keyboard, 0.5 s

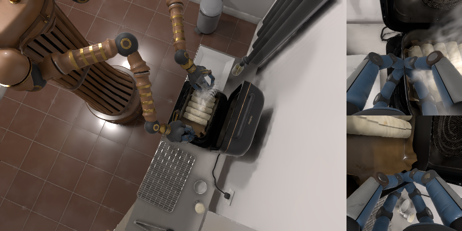R 103 1224 78, 77 63 -12, 24 -45 -86, 0, tips 0 -8 178, 11 -1 177, 0 11 179, -7 0 177. L 219 1225 367, 63 63 -45, 9 -63 -77, 3, tips 0 12 173, 11 -2 172, 0 -10 172, -10 3 172. Camera 1411, -1 99 16, 100 1 0

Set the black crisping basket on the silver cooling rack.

R> r18 L> r20 w1 x3
